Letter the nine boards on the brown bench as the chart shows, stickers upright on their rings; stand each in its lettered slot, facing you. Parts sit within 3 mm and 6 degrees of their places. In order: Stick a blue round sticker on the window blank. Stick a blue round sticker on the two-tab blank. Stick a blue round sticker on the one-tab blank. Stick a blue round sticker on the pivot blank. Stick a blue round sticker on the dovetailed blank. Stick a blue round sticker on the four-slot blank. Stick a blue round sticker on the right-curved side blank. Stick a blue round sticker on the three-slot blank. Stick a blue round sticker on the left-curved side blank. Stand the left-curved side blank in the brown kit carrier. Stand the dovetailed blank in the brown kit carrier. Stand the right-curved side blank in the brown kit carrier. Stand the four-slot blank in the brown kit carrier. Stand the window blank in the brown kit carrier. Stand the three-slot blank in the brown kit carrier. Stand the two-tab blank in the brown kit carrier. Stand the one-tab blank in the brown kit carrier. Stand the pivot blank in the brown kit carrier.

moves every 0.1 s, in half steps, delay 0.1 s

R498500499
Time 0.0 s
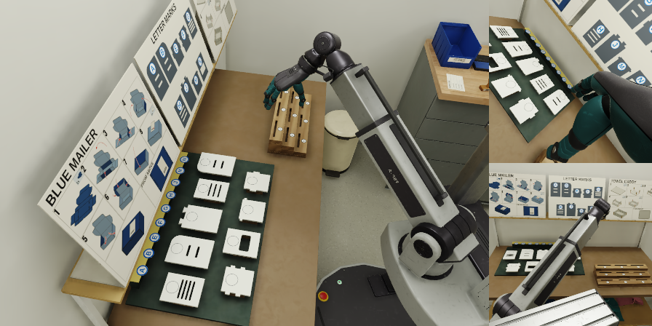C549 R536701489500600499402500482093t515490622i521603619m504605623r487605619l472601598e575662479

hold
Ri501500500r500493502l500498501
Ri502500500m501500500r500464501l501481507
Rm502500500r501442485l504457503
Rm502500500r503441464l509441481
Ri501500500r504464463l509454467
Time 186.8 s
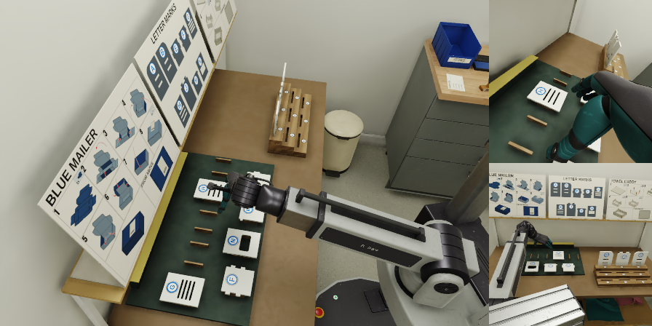C549 R488747427468594507519499598093t515490622i521604619m504605623r488606619l471602598e526705391

R433542394495498485500
R433542394496498484500
R435542395496498484500
R435542395493498484500
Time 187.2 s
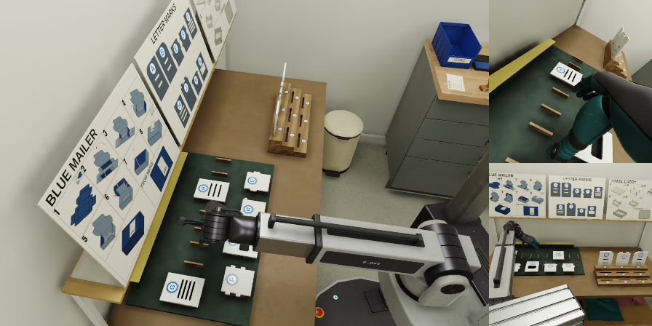C549 R474756404479598505518498598093t515490622i521604619m504605623r488606619l471602598e508710373

R436540401495498485500
R443538409495500485500
R453534420496500488500
R460530434495498490500
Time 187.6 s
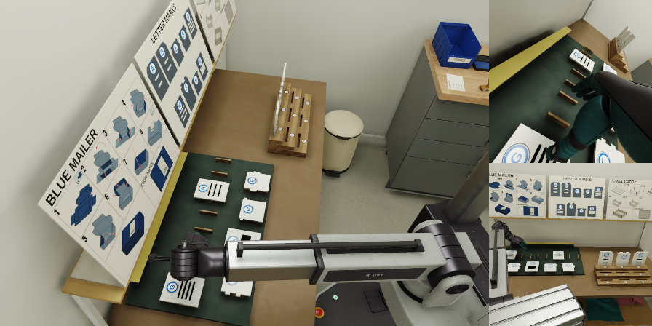C549 R460766381491600503518499598093t515490622i521604619m504605623r488606619l471602598e487717352

R468528445496498491500
R472526457496500491500
R481526470498500492500
R486524480497500493500
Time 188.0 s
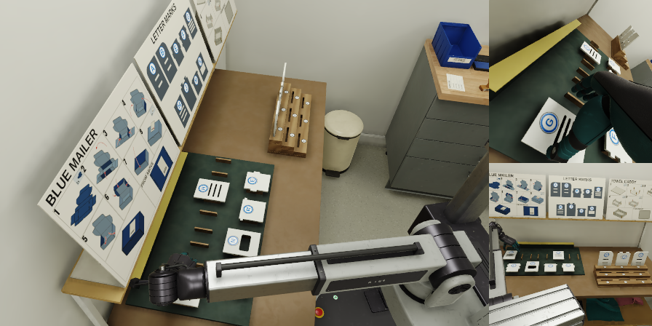C549 R455771370498600501518499598093t515490622i521604619m504605623r488606619l471602598e479721346

hold
hold
hold
hold
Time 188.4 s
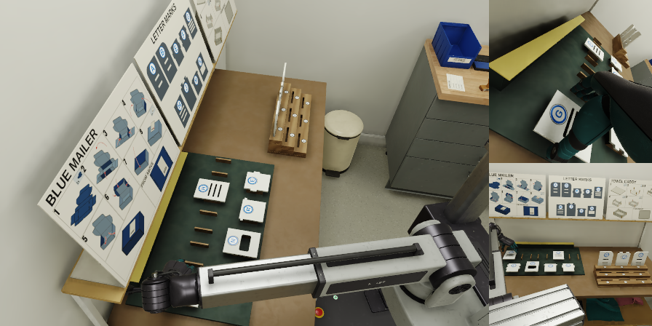C549 R453774367500600500518500598093t515490622i521604619m504605623r488606619l471602598e476723344

hold
R501500503
R500500504
hold
hold
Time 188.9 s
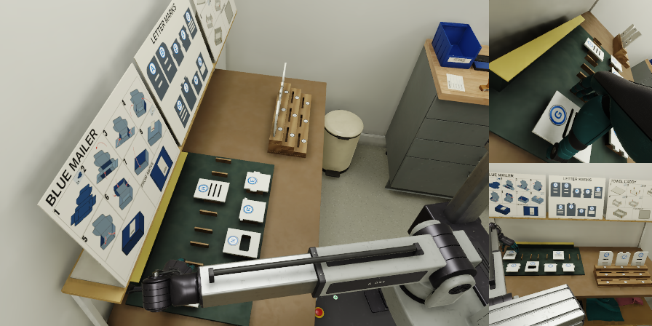C549 R453774368500600500518500598093t515490622i521604619m504605623r488606619l471602598e477723344

hold
R503514499501498498500
R503526499t500502500m500497500r500498500l500498501
R502528501t500505500i500497501m500494500r500494500l501496502
R499522502t500508500i500494502m500494500r500491500l501494503
